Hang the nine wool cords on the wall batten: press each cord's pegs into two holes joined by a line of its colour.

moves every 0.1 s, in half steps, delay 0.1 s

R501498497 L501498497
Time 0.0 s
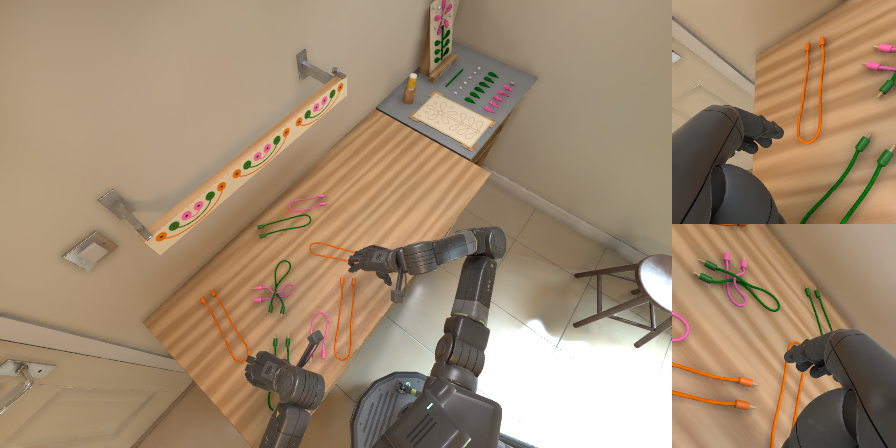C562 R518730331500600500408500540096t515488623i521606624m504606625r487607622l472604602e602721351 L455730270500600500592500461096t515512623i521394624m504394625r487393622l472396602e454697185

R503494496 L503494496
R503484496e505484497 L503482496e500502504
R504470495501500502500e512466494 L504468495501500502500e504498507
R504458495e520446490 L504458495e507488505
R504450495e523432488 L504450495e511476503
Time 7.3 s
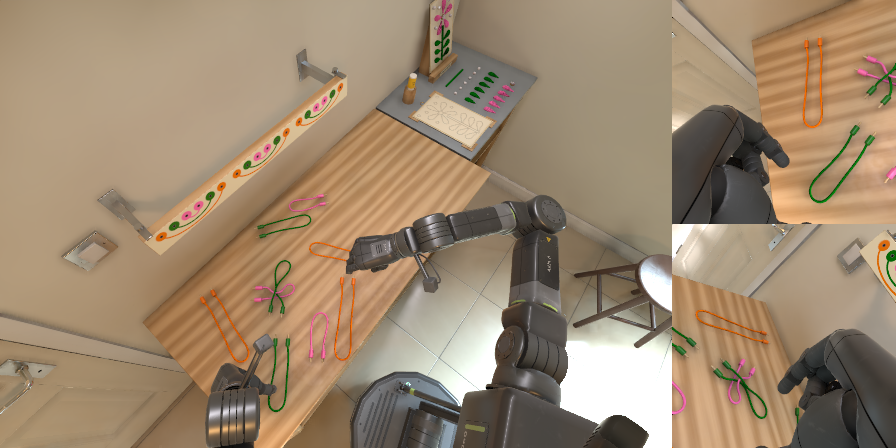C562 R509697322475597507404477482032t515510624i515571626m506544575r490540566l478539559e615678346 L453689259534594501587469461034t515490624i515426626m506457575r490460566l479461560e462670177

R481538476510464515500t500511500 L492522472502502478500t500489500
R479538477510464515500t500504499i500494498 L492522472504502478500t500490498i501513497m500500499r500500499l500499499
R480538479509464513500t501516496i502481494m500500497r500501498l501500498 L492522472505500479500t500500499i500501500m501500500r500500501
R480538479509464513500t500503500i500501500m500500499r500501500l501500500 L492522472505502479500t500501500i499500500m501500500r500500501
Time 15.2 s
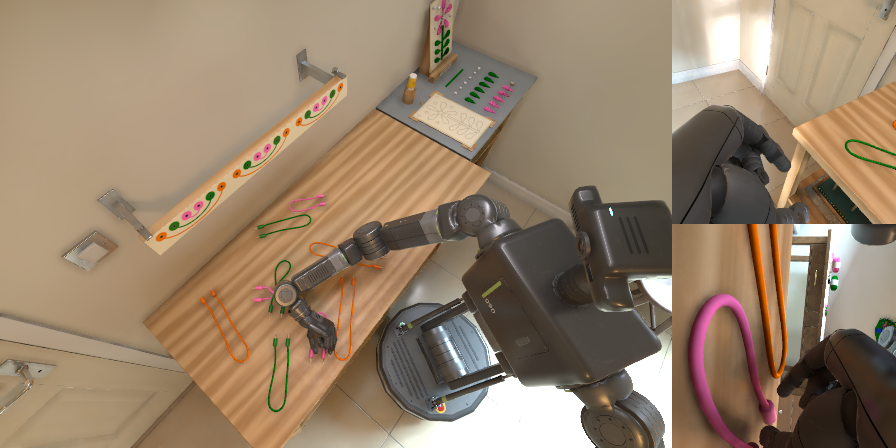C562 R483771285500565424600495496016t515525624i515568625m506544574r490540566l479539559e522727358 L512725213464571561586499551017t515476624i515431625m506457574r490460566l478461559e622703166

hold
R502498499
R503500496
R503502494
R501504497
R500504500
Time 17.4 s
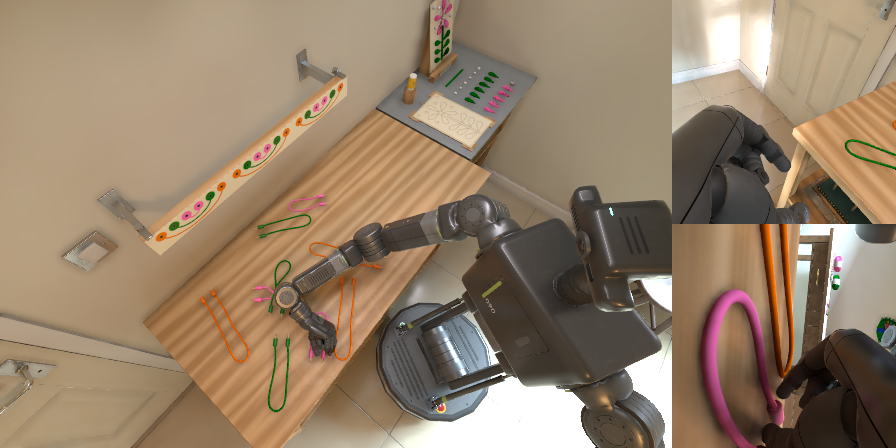C562 R483773284500565424600495496011t513528625i515565625m506544574r490540566l479539559e522727357 L512725213464571561586499551017t515476624i515431625m506457574r490460566l478461559e622703166

R503502501500500500500t502506500i500496501
Ri500496500
Rt502504500i501494500
Rt502506500i501493500
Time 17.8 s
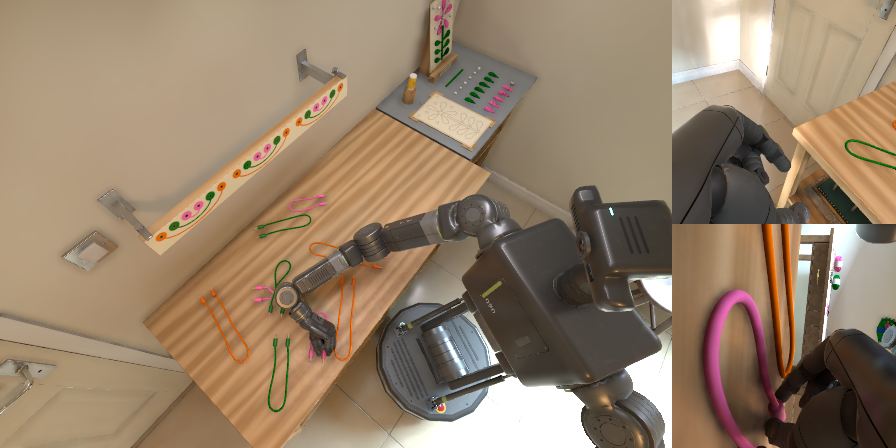C562 R483773284500565424600495496004t513533625i515562626m506544574r490540566l479539559e522727357 L512724213464571561586499551017t515476624i515431625m506457574r490460566l478461559e622703166

Rt502506500i501493500
R501500502t502504499i501494498
R500482500t503510496i502488495m500500498r500500498l500500499
R500456500500502500500t503517493i503482492m500500497r500500497l500500497
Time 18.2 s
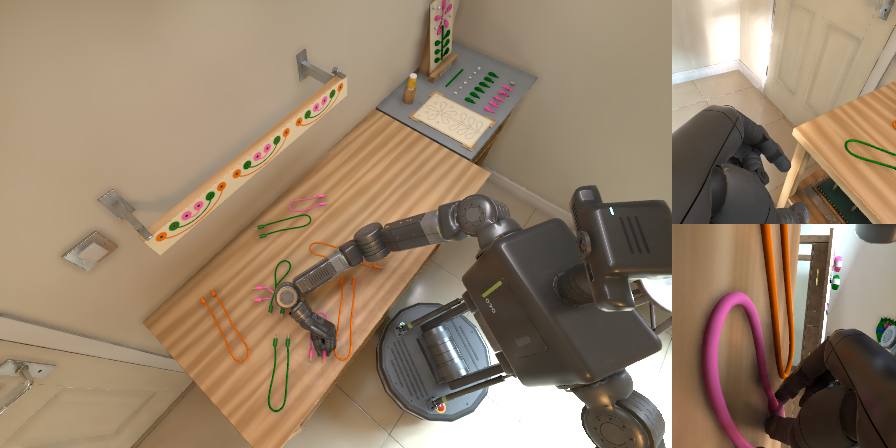C562 R483773284500565424600495496002t513535625i515560627m506544574r490540566l479539559e522727357 L512724213464571561586499551017t515476624i515431625m506457574r490460566l478461559e622703166

R495424498499512498500t502514495i502488495m500500497
R491406496498524496500t501510497i501493498m500500497r500500497
R485398492497532495500t501509497m500500497r500500497l500500498
R479400490496536493500t501510497i501491497m500500497l500500498
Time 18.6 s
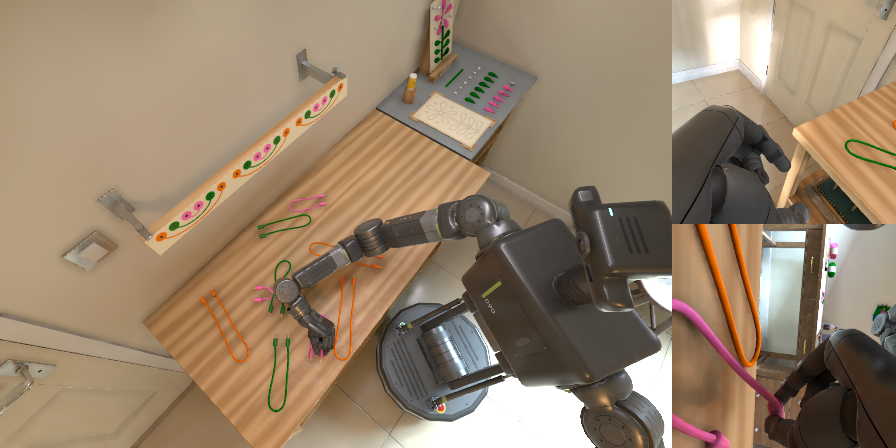C562 R482760283495565424599494488001t514535624i516558626m506544571r490540563l479540557e522727361 L512725213465570561586499551017t515476624i515431625m506457574r490460566l478461559e622703166

R477400487495538491500t501511497i502489496m500500497r500500497l500501498
R477398487495540491500t501512496i502487495m500500497r500500497l501501498e498488526 L499500503
R481398490498540492500t501511497i502489497m500500497l500501498 L493508517
R482398491496540493500t502513496i502488496m500500497r499501498l500501498 L485520537
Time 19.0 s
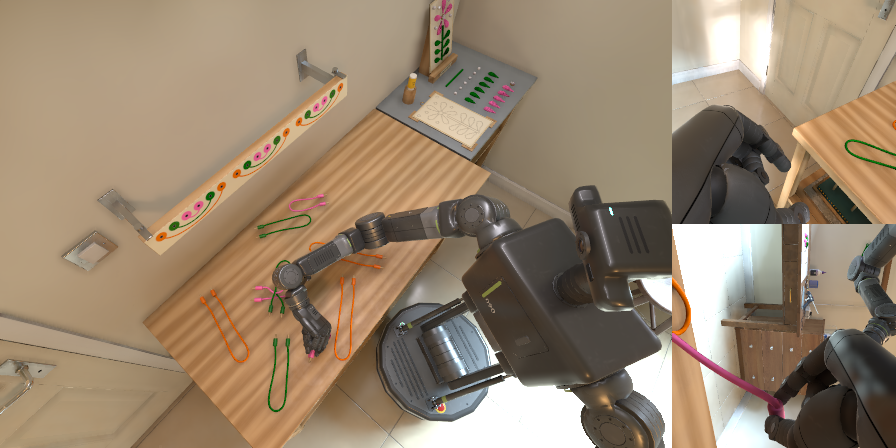C562 R476740281479565427592488463001t514535624i516558625m506544567r491540559l479540554e523725367 L512725213464571561586499551017t515476624i515431625m506457574r490460566l478461559e622703166

R486398491496540493500t502511497i502490497m500500497r499501498l500501498 L476536558
R489398492496540493500t501509497i501491497 L467544571
R492406493496540493500i501492497m500501498r500501499 L465550579
R493420495496540493500i501491497m500501499r500502499 L465550579498500501500
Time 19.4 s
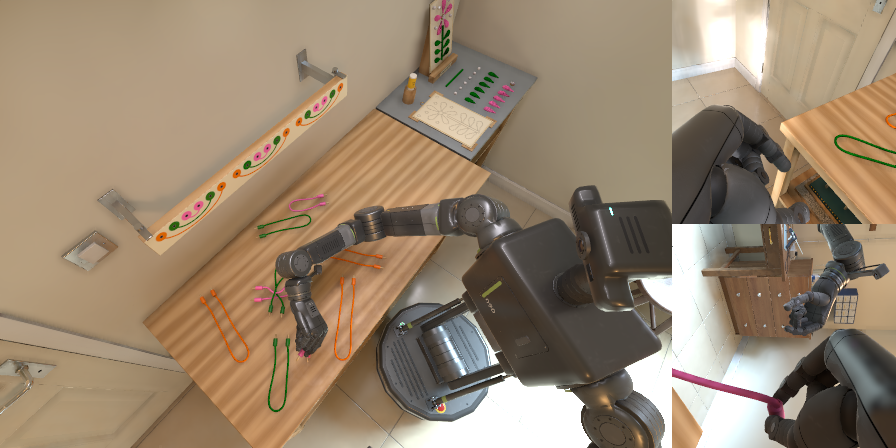C562 R473720279462565434577483439001t514535624i516559626m507544564r490541557l479542552e521722370 L507731223465570562586499550017t515476624i515431625m506457574r490460566l478461559e615713171

R497434495495540491500i501492497 L465550579
R503448496495538491500 L466550578
R505462497496538493500 L466548578
R505468497496538493500 L466550578e455544562
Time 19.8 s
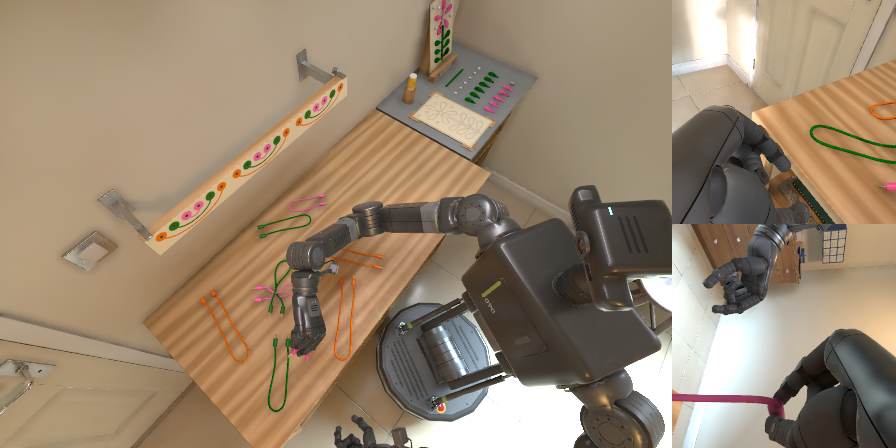C562 R471706278449566445557478421002t514535624i516559625m507545563r490543556l479542551e520719373 L499742239465571561586500550017t515476624i515431625m506457574r490460566l478461559e604726182

R505474497497534495500 L465548577
R504474498497528495500 L464548575
R504472498498516496500 L469544570
R503466501499506498500 L475538560
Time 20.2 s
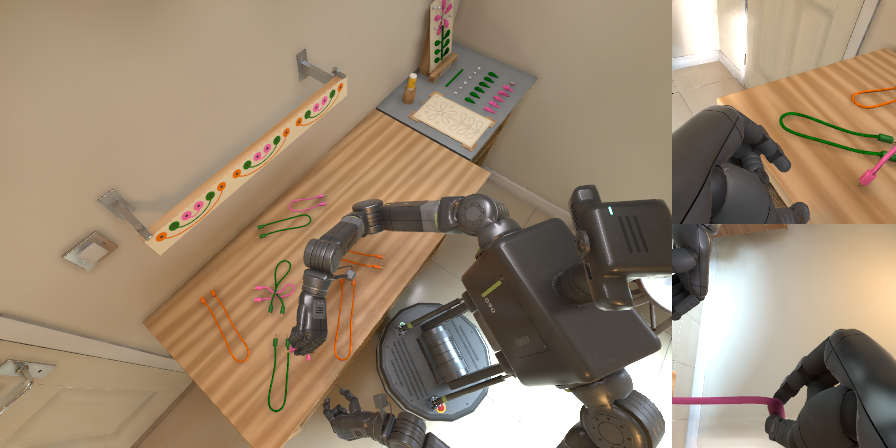C562 R471701278440568457536475410002t514535624i516559625m507545563r490543556l479542551e520718374 L491752254465571561586500550017t515476624i515431625m506457574r490460566l478461559e595735195

R503462501 L482526543
R502462499 L488518529
R504472498 L496508513
R504488498 L500502504
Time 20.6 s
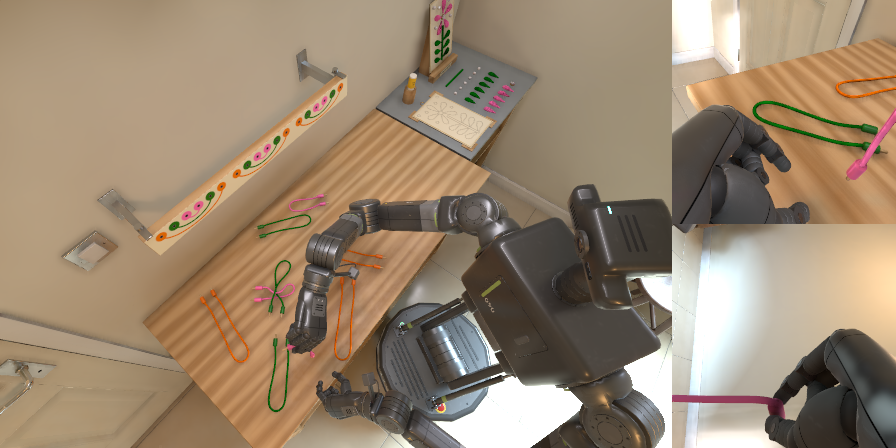C562 R471694279440568458533474409002t514535624i516559625m507545563r490543556l479542551e517715372 L487758264465571561586500550017t515476624i515431625m506457574r490460566l478461559e591739204

hold
hold
hold
hold
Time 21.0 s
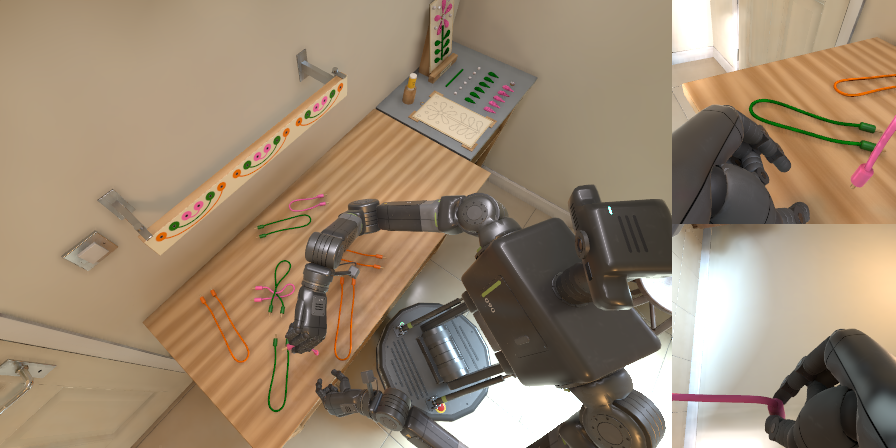C562 R471693279440568458533474409002t514535624i516559625m507545563r490543556l479542551e516714372 L487759265465571561586500550017t515476624i515431625m506457574r490460566l478461559e591739205

R504498498 L503496496
hold
R505498497
hold
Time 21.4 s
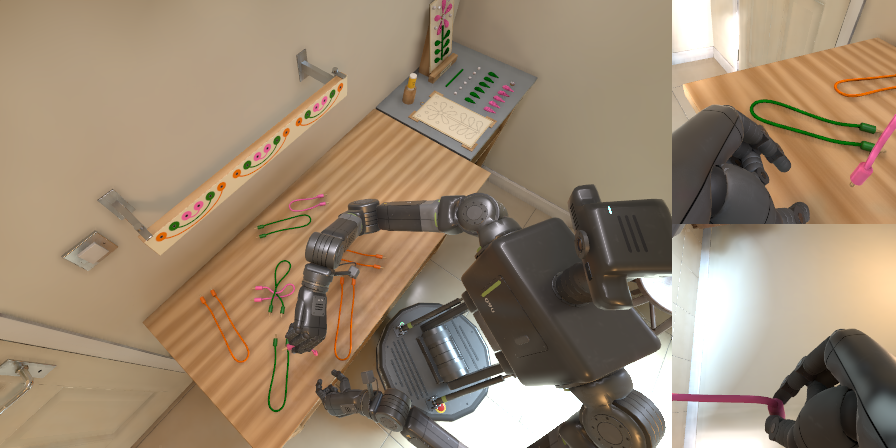C562 R471693278440568458533474409002t514535624i516559625m507545563r490543556l479542551e516714372 L487759265464571561586500550017t515476624i515431625m506457574r490460566l478461559e591739205

R504498498
hold
hold
hold
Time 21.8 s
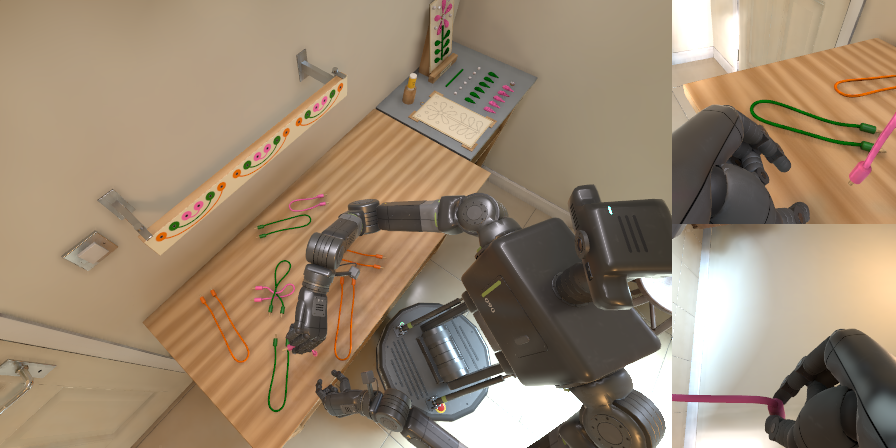C562 R471693278440568458533474409002t514535624i516559625m507545563r490543556l479542551e516714372 L487759264464571561586500550017t515476624i515431625m506457574r490460566l478461559e591739205

L493498513498500501500
L484498531497500499500
L476496549495502498500e460498536
L470496556495500498500e454496542
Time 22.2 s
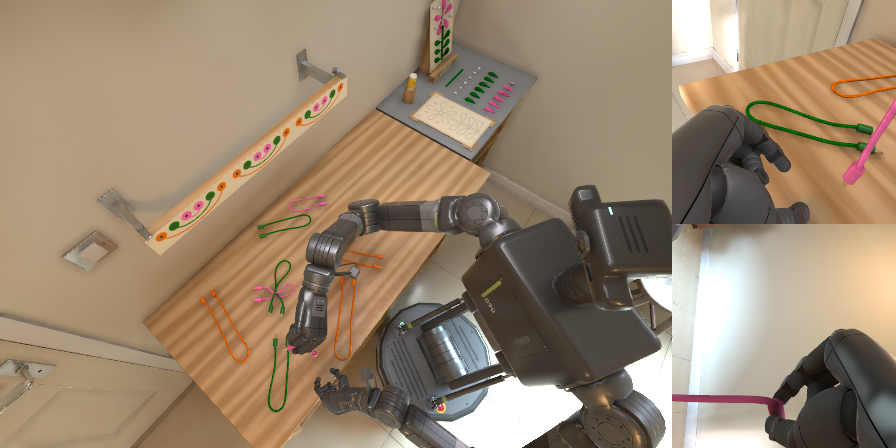C562 R472693278440568458533474409002t514535624i516559625m507545563r490543556l479542551e516714372 L485759267465571560586500550017t515476624i515431625m506457574r490460566l478461559e589739207

L471498553495500498500
L477498546496500500500
L484496533496500500500
L490496523497500499500
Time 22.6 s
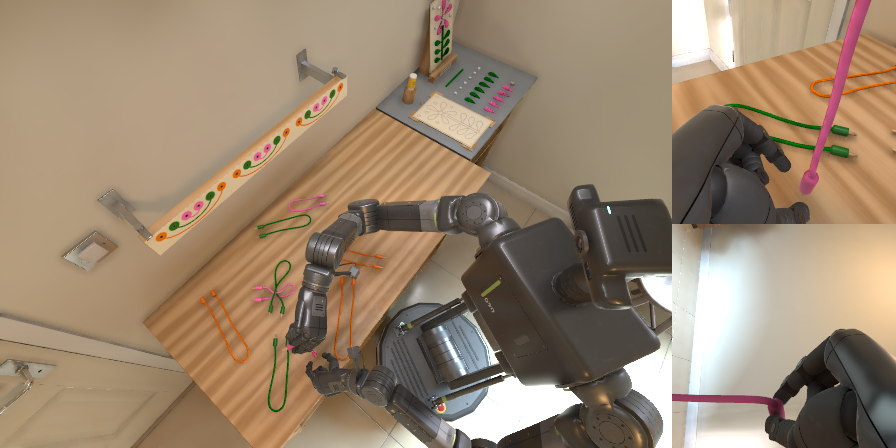C562 R471693278440568458533474409002t514535624i516559625m507545563r490543556l479542551e516714372 L479759277466574558587501550017t515476624i515431625m506457574r490460566l478461559e580739216

hold
hold
hold
L501496497t500497500i500502500
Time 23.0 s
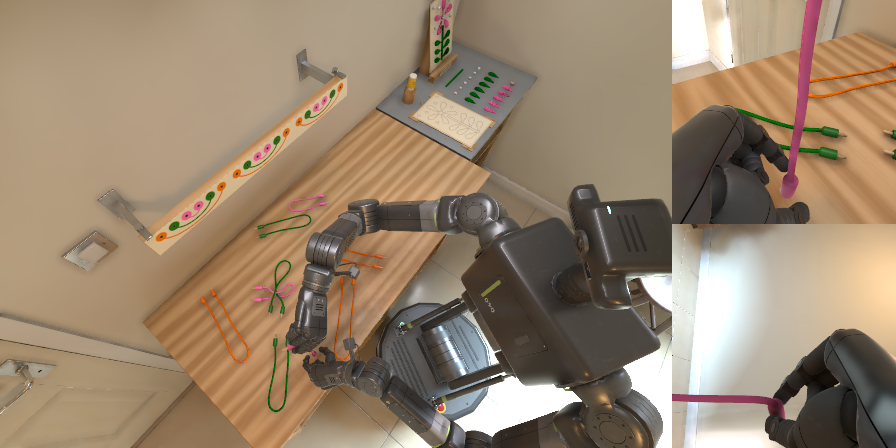C562 R471693278440568458533474409002t514535624i516559625m507545563r490543556l479542551e516714372 L477759281466575557587501550017t515476624i515431625m506457574r490460566l478461559e578738219

L500496496501500502500t500495500i500505500
L500498496
Lt500495500i500505500
Lt500496500i500505500
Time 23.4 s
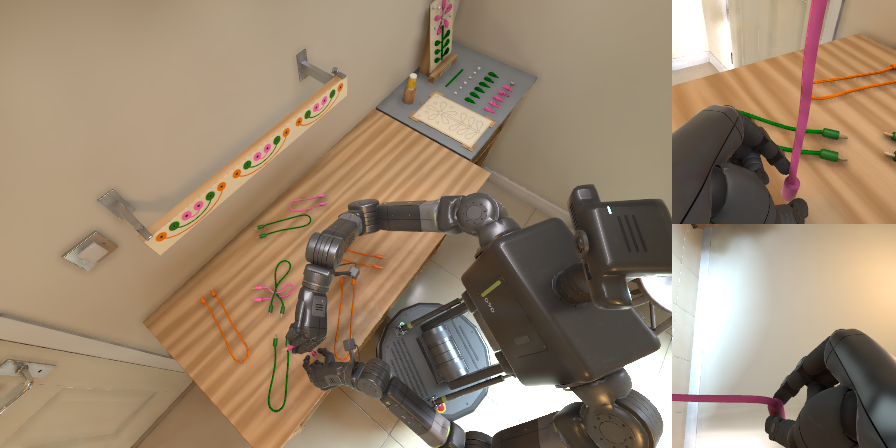C562 R471693278440568458533474409002t514535624i516559625m507545563r490543556l479542551e516714372 L477759280466575557587502550012t515472624i515434625m506457574r490460566l478461559e578738219

Lt499496500i500505500
Rt500509498m500500501 Lt499496500i500505500
Lt499496500i500505500
Lt500495500i500506500
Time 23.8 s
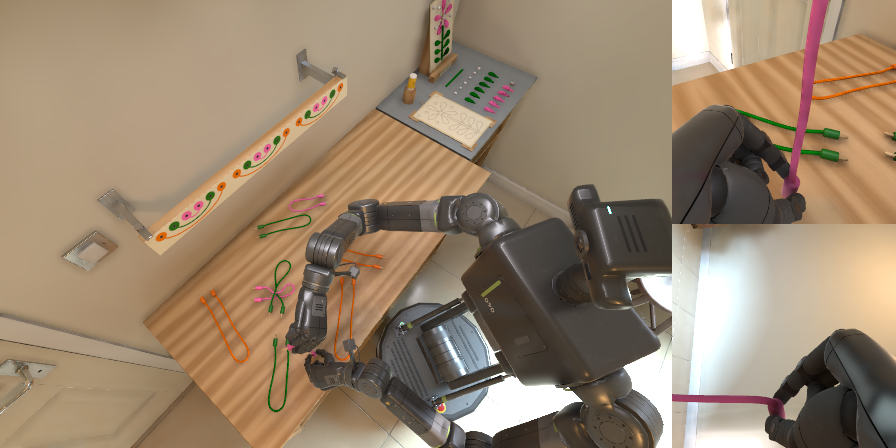C562 R471693278440568458533474409002t514535624i516559625m507545563r490543556l479542551e516714372 L477759280466575557587502550004t515467624i516440626m506457574r490460566l478461559e578738219

Lt501496499i501504499r500500499
Lt502491497i502509496m500500498r500500497l501500498
Lt502486495i503514494m500500497
Lr500500497l501500497
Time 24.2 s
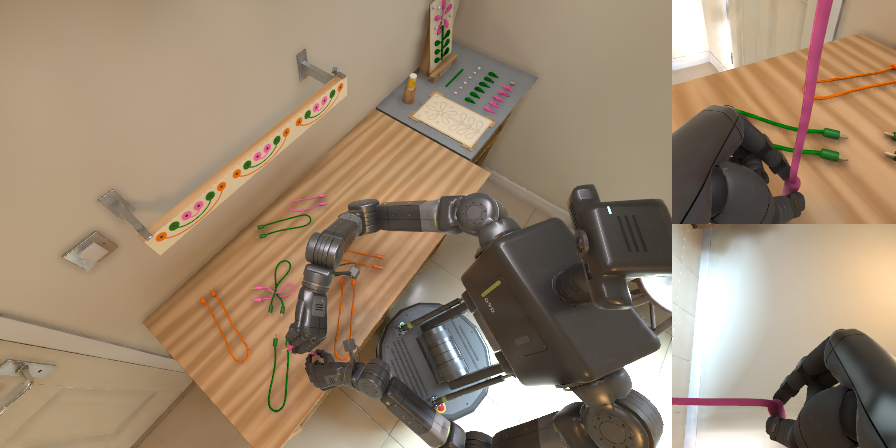C562 R471693278440568458533474409002t513535625i516559625m507545564r490543556l479542551e516714372 L477759280466575557587502550002t515466625i516442626m506457574r490460565l479461559e578738219

Lt501485495i502514495m500500497r500500497
Lm500500497l500500498 B500500498
Lm500500497r500500497l500500498 B500500491
B500500482
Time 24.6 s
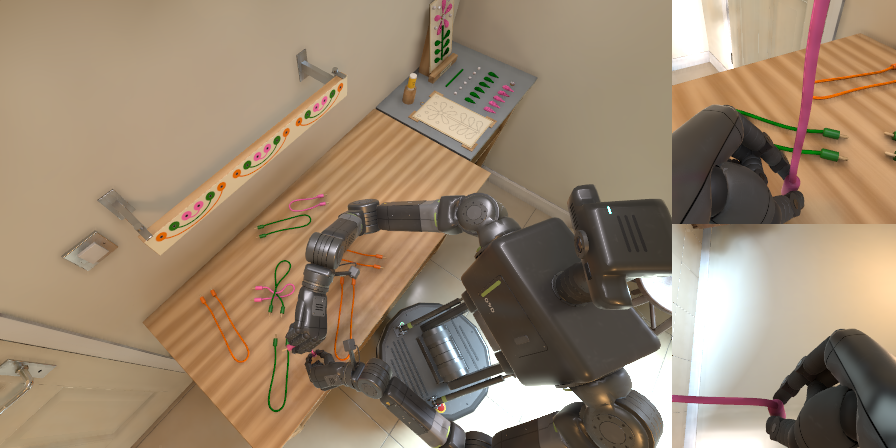C562 R471693279440568459533474409002t513535625i516559625m507545564r490543556l479542551e516714372 L477759280466575557587502550001t515465624i517442625m506456570r490460562l479460556e578738219

Lm500500497r500499497l500499498 B500500473
B500500464
Lm500500497r500499497l500499498 B499500455
B499500447
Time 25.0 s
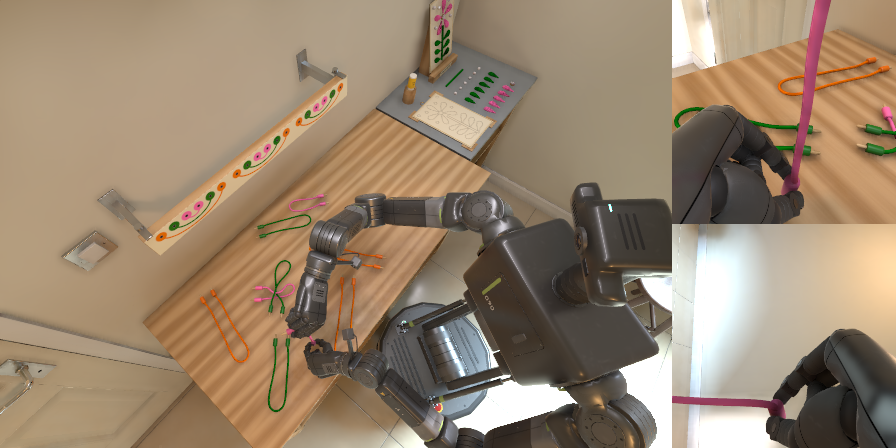C562 R470693289437568463526474407002t513535625i516559625m507545564r490543556l479542551e522714378 L476759290470575560590502543001t515465624i517442625m506456567r490459559l478460553e572738221

Lt503486496m500500497r500499498l500499498 B500500440
B500501434
B499501429
Lt502486495m500499499r500498499 B499500424
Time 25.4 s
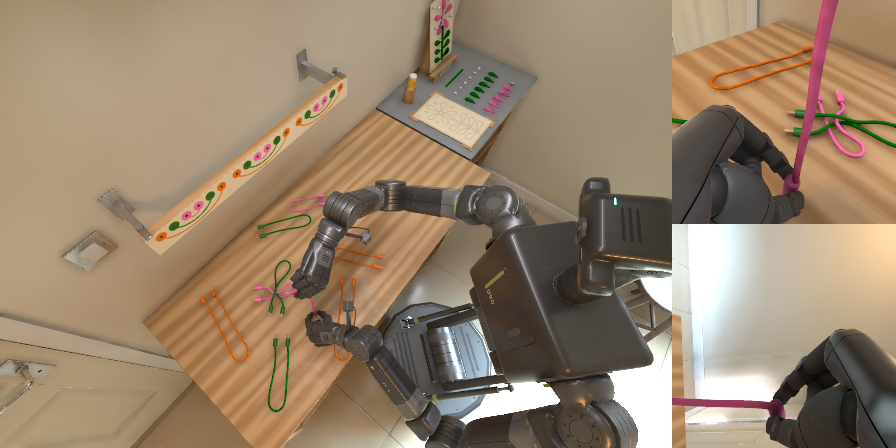C562 R472693313431568475509474404002t513535625i516559625m507545564r490543556l479542551e539714392 L477759313481575564596502526001t515465624i517442625m506456564r490459556l478458551e560738228

B500500423
Rt502509497i501492498 B500500419
B499500419
B499500419
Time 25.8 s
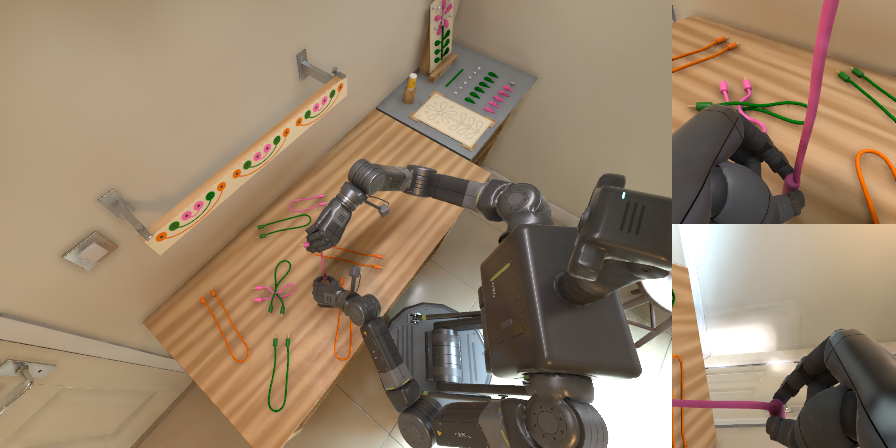C562 R480693343427568492486474405002t513535625i516559625m507545564r490543556l479542551e563714404 L485759342497575566600502503002t516465624i517442625m506455563r490457556l478458551e545738240

B500501420
B500501423
B499500427
B499500431
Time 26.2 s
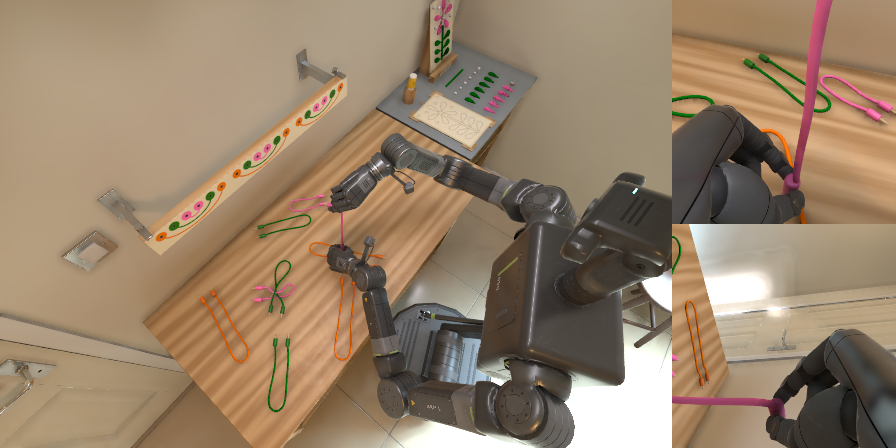C562 R495693372427568509464474411002t513536624i516560626m507545564r490543556l479542551e591714411 L500759369513575565598502479002t516465624i517442625m506455563r490457556l478458551e534738256

B500500437
B500501444
B500500451
B499500459
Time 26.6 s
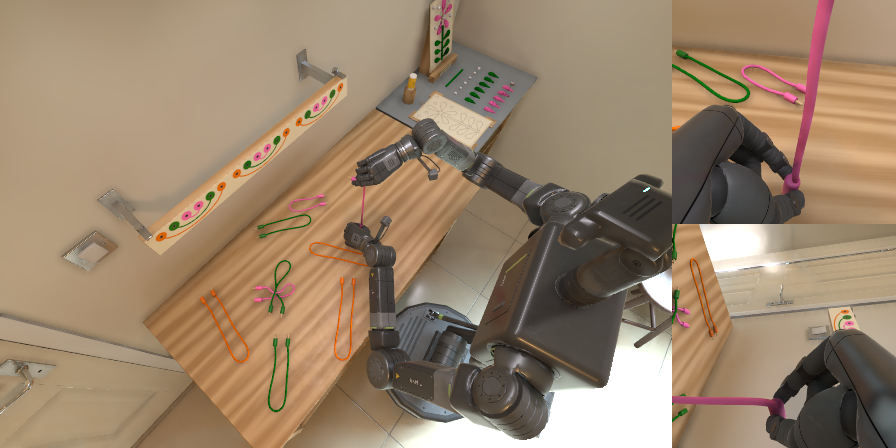C562 R512693392431568523447474419002t513536624i516560626m507545564r490543556l479542551e614714412 L517759388525575562592502460002t516465624i517442625m506455563r490457556l478458551e528738270

L501498497 B499500468
B500500478
B500500487
hold
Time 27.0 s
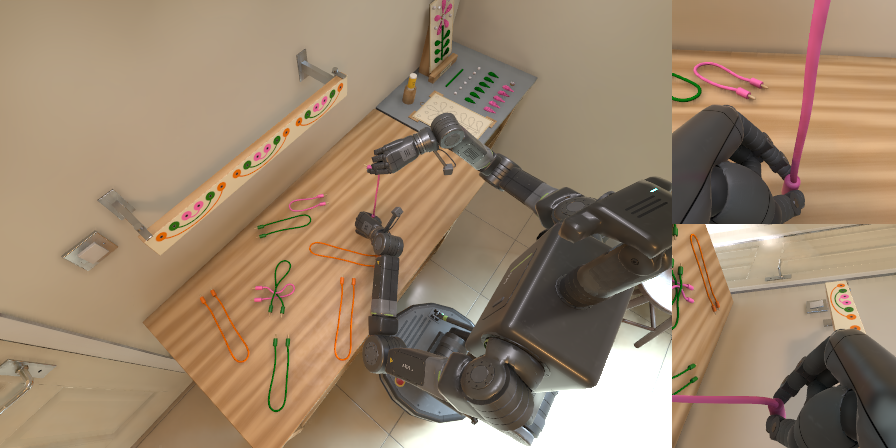C562 R523693400433568530439474425002t513536624i516560626m507545564r490543556l479542551e626714410 L527759397531575559587502451002t516465624i517442625m506455563r490457556l478458551e526738278

hold
hold
hold
hold
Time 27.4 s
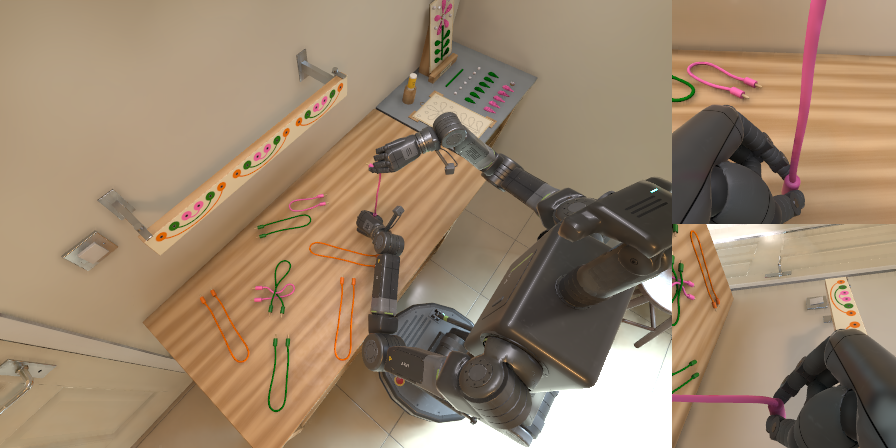C562 R523693401434568531438474426002t513536624i516560626m507545564r490543556l479542551e627714410 L528759397532575558587502451002t516465624i517442625m506455563r490457556l478458551e526738279

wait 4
R496488502496500505500 L493472499506504511500
R492476511489500510500 L483446502511508521500
R489466517484500513500 L473420505516510530500
R486460521483500515500 L467406506516512535500e460470501
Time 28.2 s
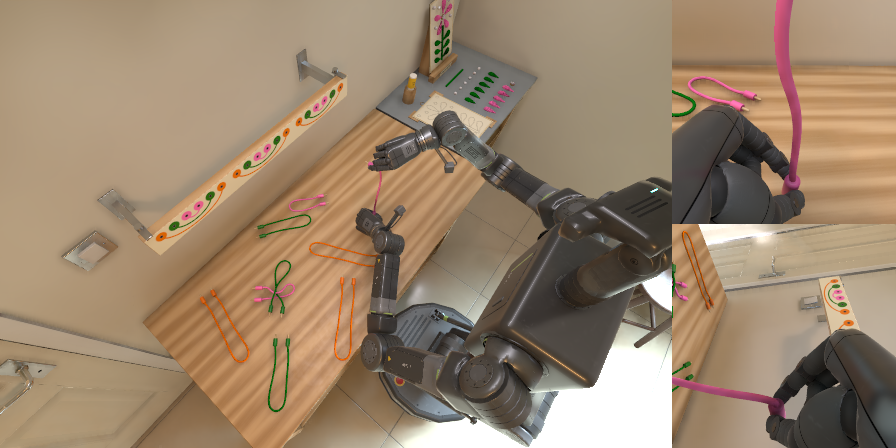C562 R523691402432567529439469427002t513536624i516560626m507545564r490543556l479542551e626715410 L526754398528575560585509448002t516465624i517442625m506455563r490457556l478458551e524737279

R485458523485500515500 L467396506517512536500e454464502
R484456526485500515500 L465394507518512536500e454460502
R483456524483500515500 L467396506518512534500
R484456526483500515500 L465396507518514534500
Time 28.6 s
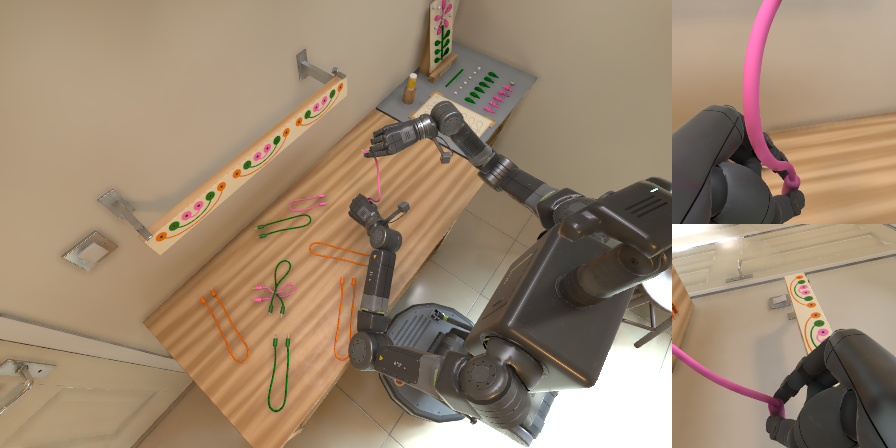C562 R519683407425563521443455431002t513536624i516560626m507545564r490543556l479542551e623714409 L519735400515573567575535444002t516465624i517442625m506455563r490457556l478458551e516731279

R486458525483502515500 L465398507516514535500
R485458523483502515500 L465396507517512536500
R485458523483500515500 L465396507518512536500e458448502
R483456524483500515500 L463396506518512534500e457442500
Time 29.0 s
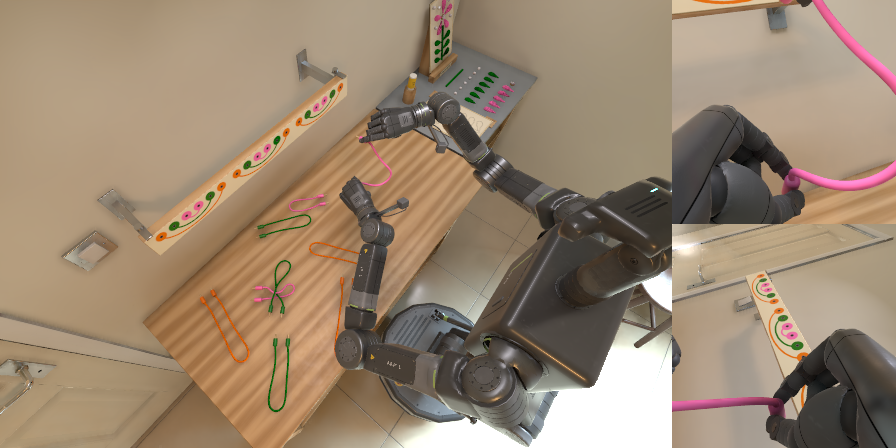C562 R516675413419557514448442438002t513536624i516560626m507545564r490543556l479542551e619713408 L511714402504568573558558443002t516465624i517442625m506455563r490457556l478458551e508722279

R483458524483500515500 L463396506518512534500e459440499
R483458524485500515500 L465398507518512534500e463440499
R485458523484500513500 L465398507518512536500
R486458525482502514500 L463396506518514536500
